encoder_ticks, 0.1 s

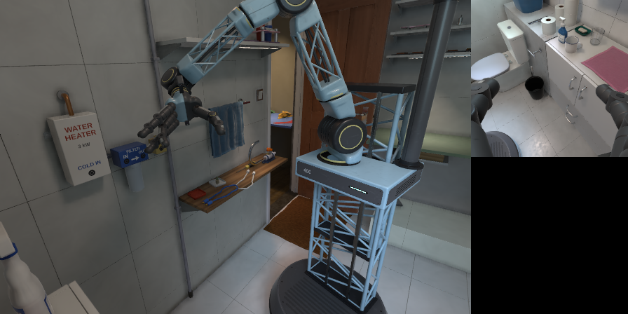R joints 29 20 -8 108 60 88 -35, 626 -117 1289, 28 85 -46, 93 -36 -10, 132, tips 0 -80 176, 30 125 157, 0 75 178, -30 125 157. Torso joints 566. Base. Camera 914 478 1467, -55 -75 -36, -80 60 -4
2382,2275,1961,3272,2729,3052,1648,132,0,-80,176,30,125,157,0,75,178,-30,125,157,566,0,0,2048

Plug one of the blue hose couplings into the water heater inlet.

2403,2326,1945,3227,2683,3064,1638,124,0,-76,176,30,125,157,0,70,178,-30,125,157,566,0,0,2048
